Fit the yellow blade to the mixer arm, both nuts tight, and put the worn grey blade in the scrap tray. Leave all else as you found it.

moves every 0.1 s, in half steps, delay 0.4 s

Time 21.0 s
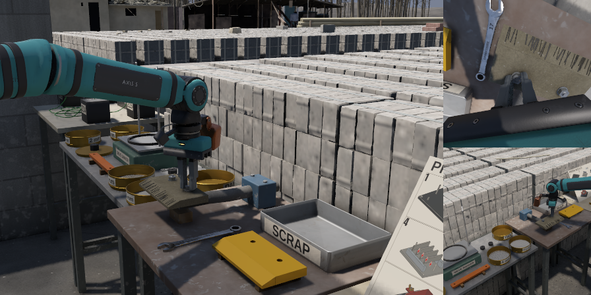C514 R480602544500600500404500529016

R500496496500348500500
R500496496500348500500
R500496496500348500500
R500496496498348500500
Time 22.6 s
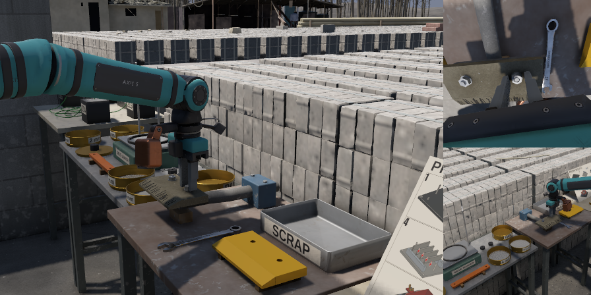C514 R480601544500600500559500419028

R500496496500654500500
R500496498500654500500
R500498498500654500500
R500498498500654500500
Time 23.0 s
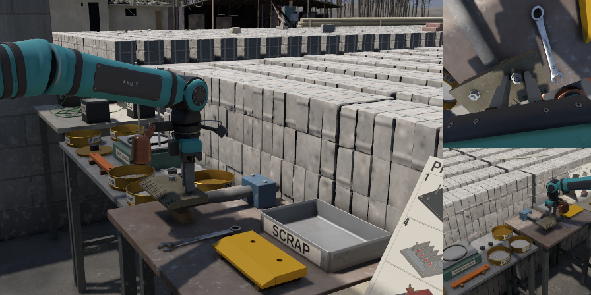C514 R480601544500600500496500400028

R498498498500654500500
R498496498500654500500
R498496498500654500500
R500496496500654498500
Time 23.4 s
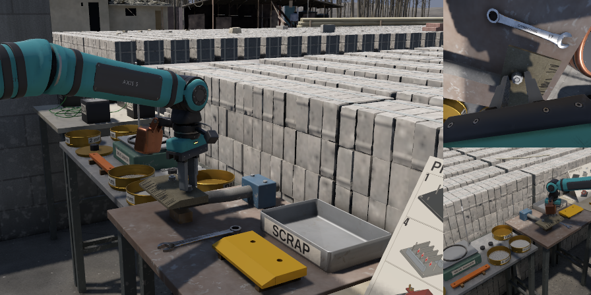C514 R480602544500600500430500428028

R500498496500656498500
R500498496500654498500
R498498498502654498500
R498496498502654498500
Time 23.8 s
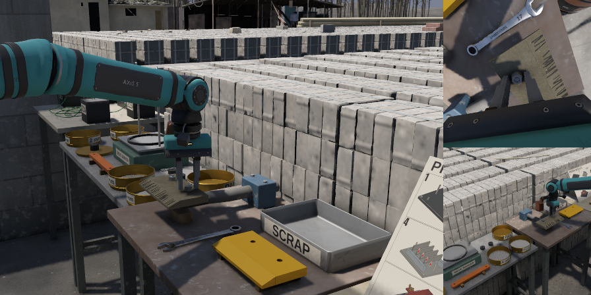C514 R480601544499600499401500514028

R498496498500654500500
R500496498500654500500
R500498498500654500500
R500498498500650500500
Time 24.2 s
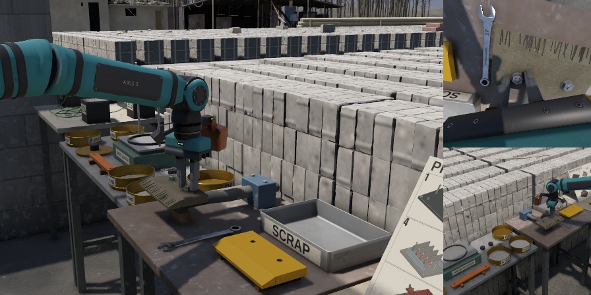C514 R480602544500600500436500577028

R498498498500624500500
R500496498500590500500
R500498498500550500500
hold
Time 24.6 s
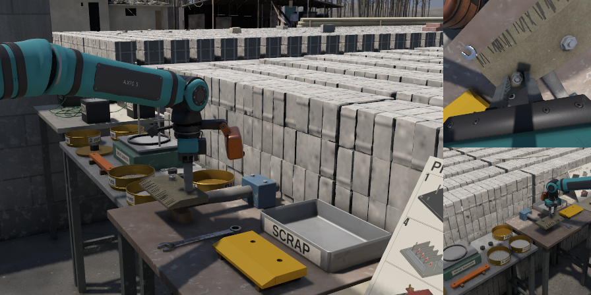C514 R480601544500600500514500599028

hold
R498496498500502500472
hold
hold
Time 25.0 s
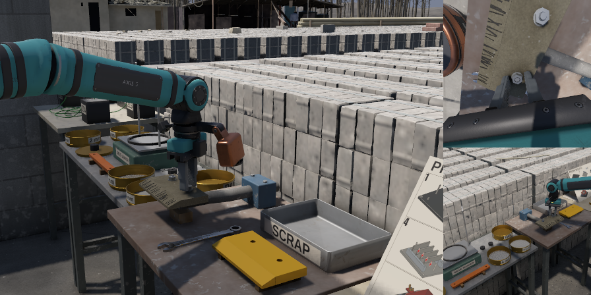C514 R480601544500600500551500586028

hold
R500496496500492500500
R500496496500452500500
R500496496500408500500
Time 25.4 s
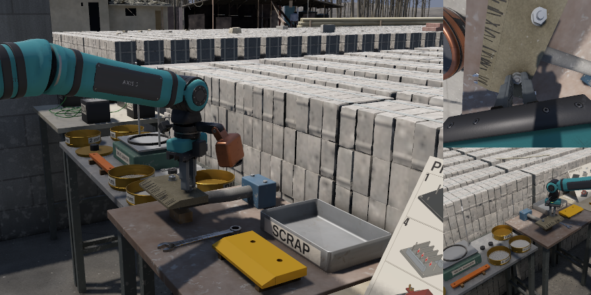C514 R480602544500600500552500585016

R500496496500370500500
R500496496500352500500
R500496496500346500500
R500496496500346500500
R500496498500346500500
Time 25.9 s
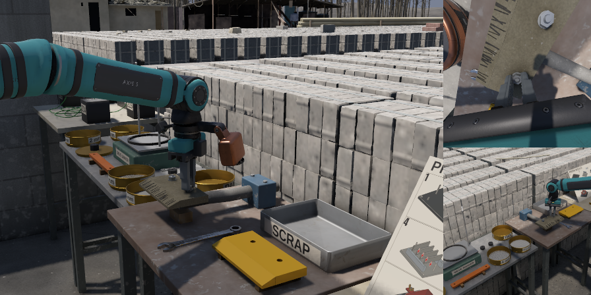C514 R480601544500600500527500596016

R500496498500346500500
R500496498502344500500
R500496496502344500500
R500496496502346500500
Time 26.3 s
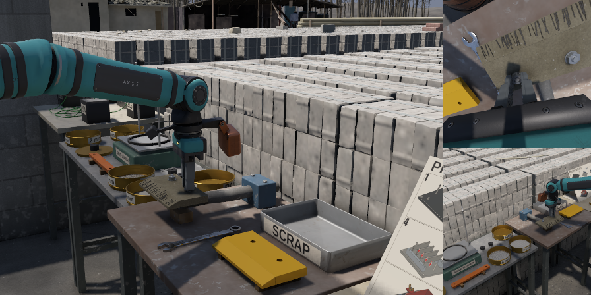C514 R480601544500600500448500586016

R500496496500346500500
R500496496500346500500
R498496498500346500500
R498496498500346500500
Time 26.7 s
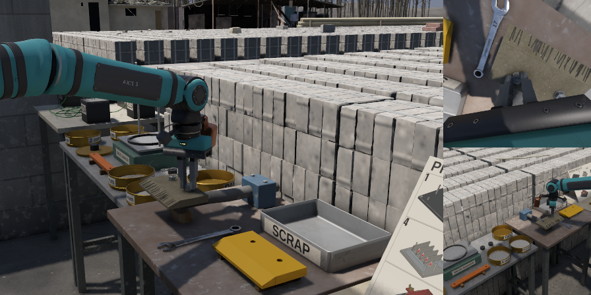C514 R480601544500600500400500508016

R498496498500354500500
R498490496500392500500
R500486496500438500500
R500486496
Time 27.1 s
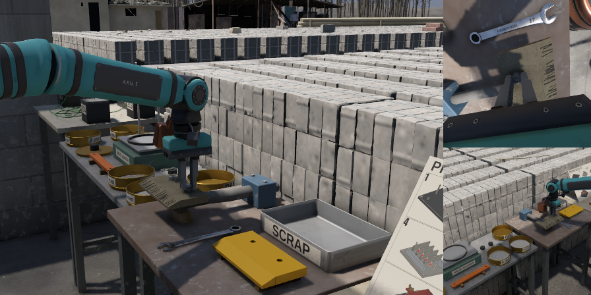C514 R480601544500600500420500440016

R500490498
R500494498500498500500
hold
hold
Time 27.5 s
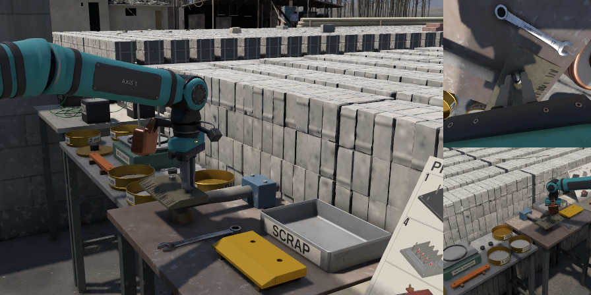C514 R480600544500600500465500406016

hold
R498488498
R502476498500506500500
R514466500500538500500
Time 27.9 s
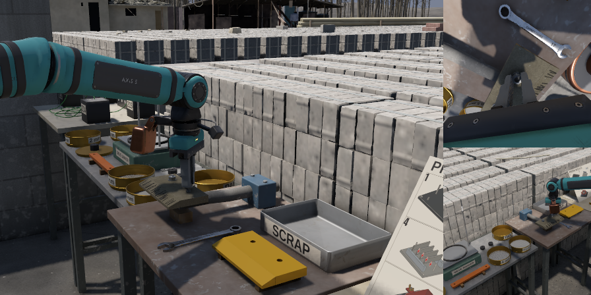C514 R480600544500600500467500406016

R532462502500574500500
R555472506500608500500
R571482508500626500500
R580492509502634500500
R584496509502636500500
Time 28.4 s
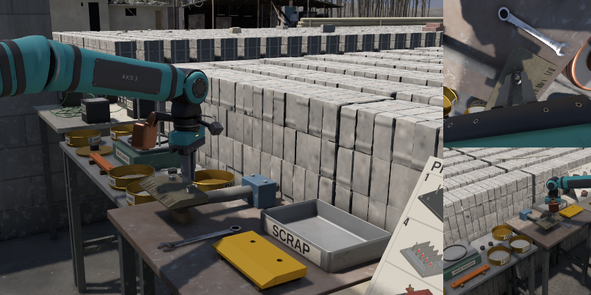C514 R482596544500600500453500412016

R584500509502638498500
R584504509500638498500
R580520509500638498500
R571536508500638500500
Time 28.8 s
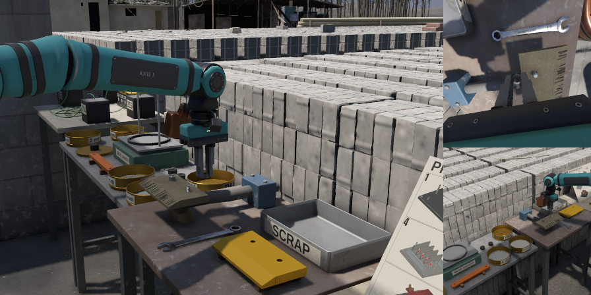C514 R495594546499600500404499471016

R553554506500638500500
R536566502500638500500
R520576500500636498500
R508580499500634498500
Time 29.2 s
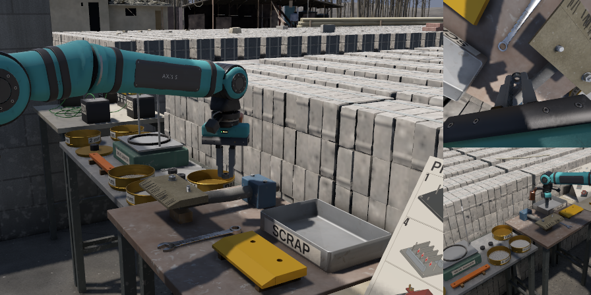C514 R507598548499600500410500544016

R502584498500624498500
R500586498500608500500
R500582498500574500500
R500576498
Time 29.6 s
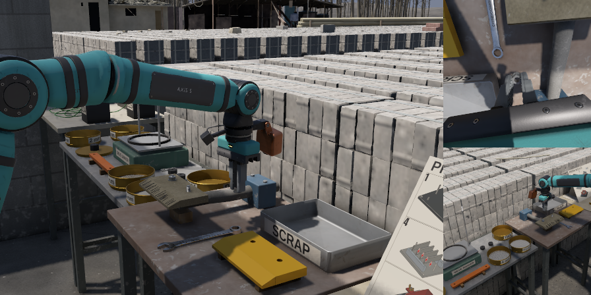C514 R511608548500600500455500589016

R500554498
R498532498500504500519
hold
R498502498
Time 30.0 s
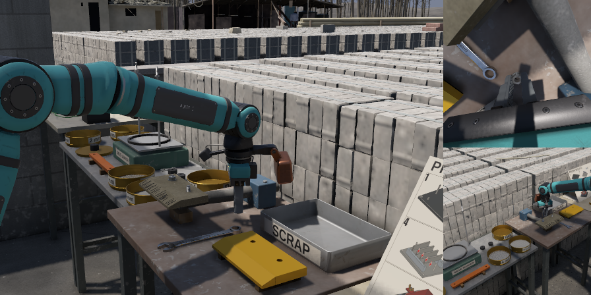C514 R511621548500600500502500600016

hold
hold
hold
R500474498
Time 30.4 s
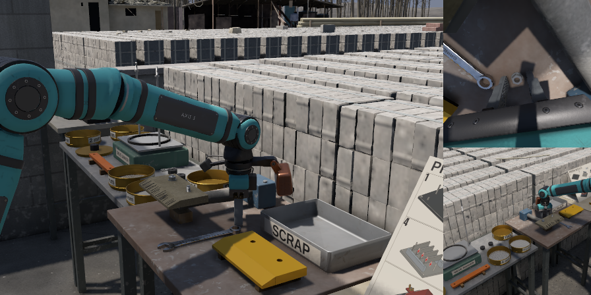C514 R511626548500600500504500600035

R500446498500504500500
R500404498500530500500
R496374498500558498500
R480358504500586500500
R459358513500600500496
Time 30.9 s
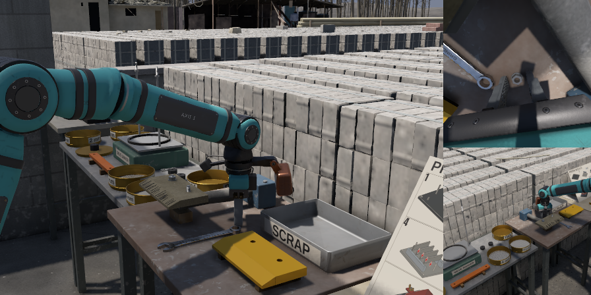C514 R511624548500600500504500600035

R425388529500606500500
R394424542500608500500
R369460551500608500500
R356482557500608500500
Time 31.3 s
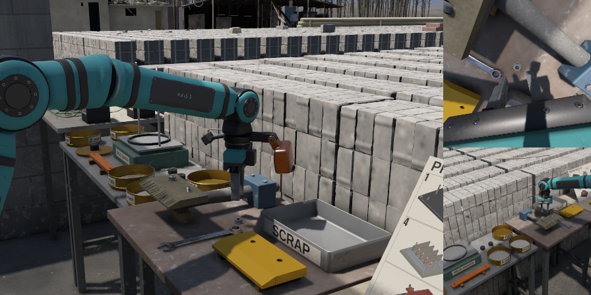C514 R509604549500600500540500592033

R352494557500606502500
R357498555500604502500
R380506546500590502500
R409512535500572502500
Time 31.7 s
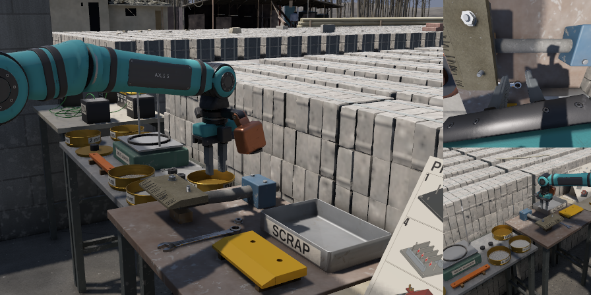C514 R491594556501600500584499554031

R446514520500544502500
hold
hold
R498498498500502500500
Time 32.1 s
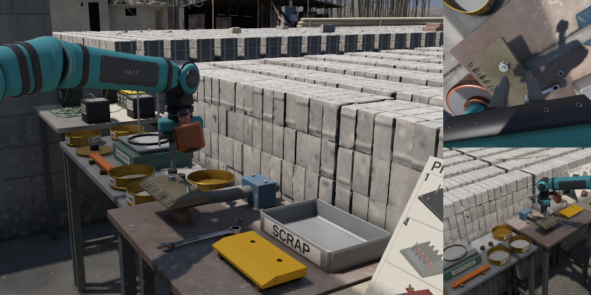C514 R471595564501600500600500506031

hold
hold
hold
R498506496
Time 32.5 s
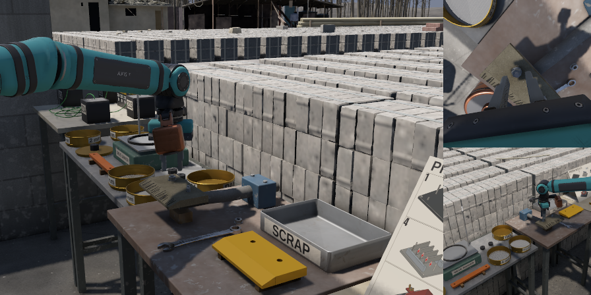C514 R468596566500600500600500496031

R498516496
R498526498
R498530498
R500524498
R500516498
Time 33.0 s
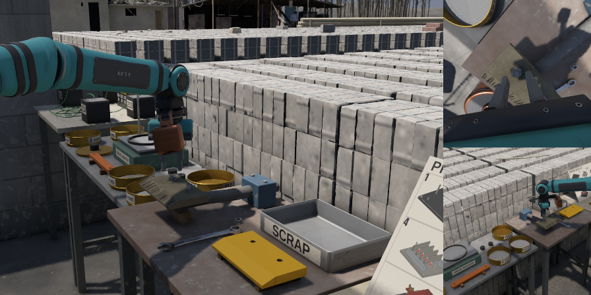C514 R468597566500600500600500496031

hold
hold
hold
R498498498502500500469
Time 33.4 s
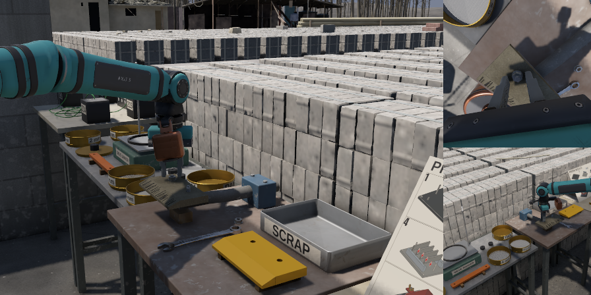C514 R468602566500600500600500496031

hold
hold
hold
hold
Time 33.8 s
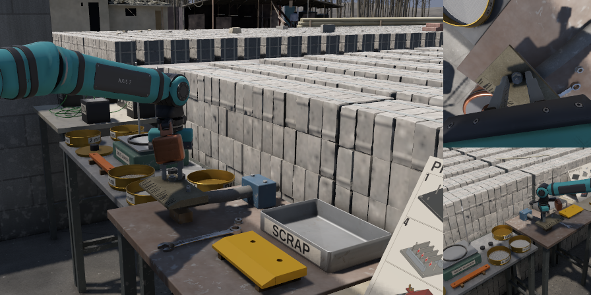C514 R468602566500600500600500496030

hold
R500498496500456500500
R500498496500410500500
R500498496500368500500
R500498496500352500500
R500498498500348500500
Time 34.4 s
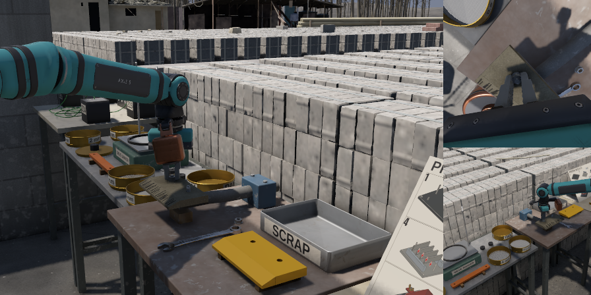C514 R468602566500600500600500504016

R500498498500348500500
R500498498500348500500
R500498498500350500500
R500498498500350500500
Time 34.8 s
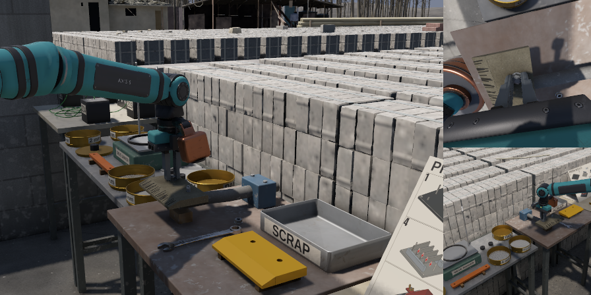C514 R468602566500600500575500566016

R500498498500348500500
R500498498500348500500
R500498498500348500500
R500498498500348500500
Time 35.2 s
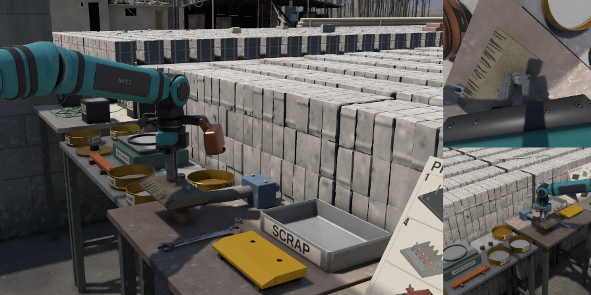C514 R468602566500600500503500600016

R500498498500348500500
R500498498500348500500
R500498498500348500500
R500498498500348500500
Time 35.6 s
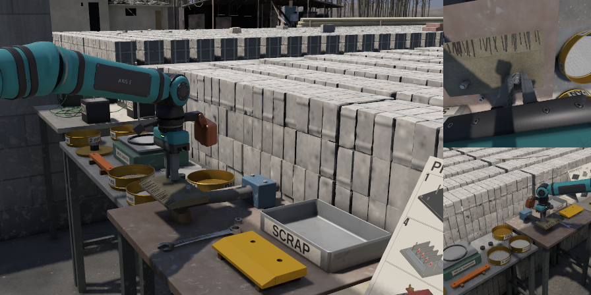C514 R468602566500600500429500570016

R500498498500348500500
R500498498500348500500
R500498498500348500500
R500498498500348500500
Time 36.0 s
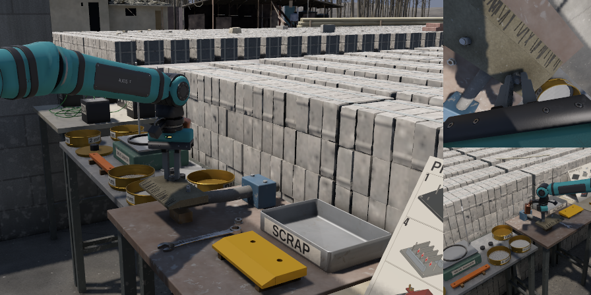C514 R468602566500600500400500495016

R500498498500348500500
R500498498500350500500
R500498498500350500500
R500498498500348500500
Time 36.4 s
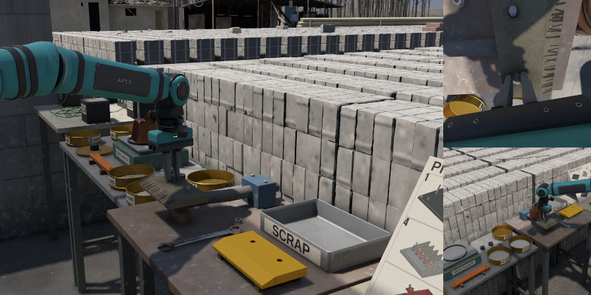C514 R468602566500600500436500423016

R500498498500352500500
R500498498500374500500
R500498498500404500512
R500498498500442500500
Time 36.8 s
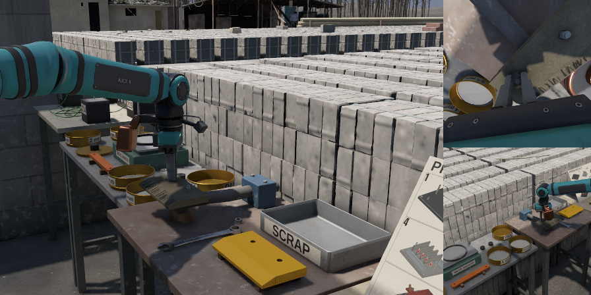C514 R468602566500600500512500401016

R498498496500470500500
R498496496
R498496496500504500500
R500496498500546500500
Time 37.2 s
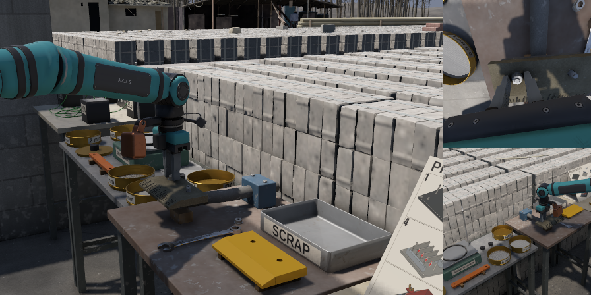C514 R468602566500600500566500425028

R500496498500592500500
R500496498500630500500
R498496498500648500500
R498498498500654500500
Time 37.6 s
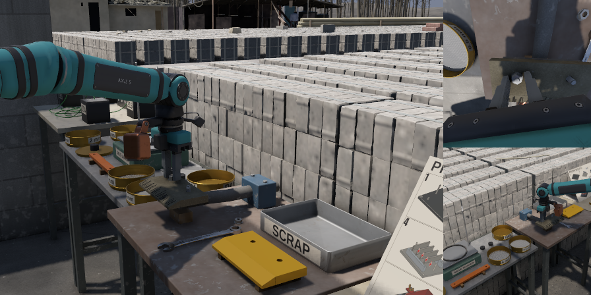C514 R468602566500600500566500425028

R498498498500654500500
R500498496502654500500
R500496496502654500500
R500496496502654500500
